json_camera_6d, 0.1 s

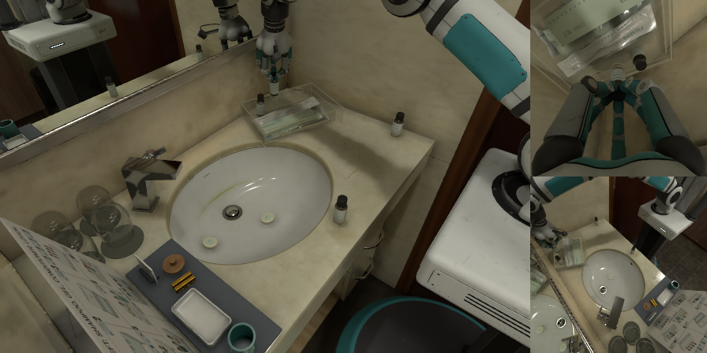R 28 -322 1051, 1 62 78, -62 -61 50, 16, tips 0 -17 146, 16 -5 147, 9 13 147, -9 12 146, -15 -5 147. Base. Camera 1416, -4 -74 -68
{"arm": {"position": [0.028, -0.322, 1.051], "rotation": [-0.787, 0.487, -0.379, -0.617, -0.612, 0.495], "gripper": 0.016, "thumb": [0.000, -0.017, 0.146], "index": [0.016, -0.005, 0.147], "middle": [0.009, 0.013, 0.147], "ring": [-0.009, 0.012, 0.146], "little": [-0.015, -0.005, 0.147]}, "base": [0.000, 0.000, 0.000]}

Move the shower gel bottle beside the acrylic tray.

{"arm": {"position": [0.027, -0.318, 1.056], "rotation": [-0.787, 0.474, -0.394, -0.616, -0.585, 0.527], "gripper": 0.001, "thumb": [0.000, -0.007, 0.140], "index": [0.000, 0.000, 0.138], "middle": [0.001, 0.000, 0.139], "ring": [-0.002, 0.001, 0.139], "little": [0.000, 0.000, 0.138]}, "base": [0.000, 0.000, 0.000]}
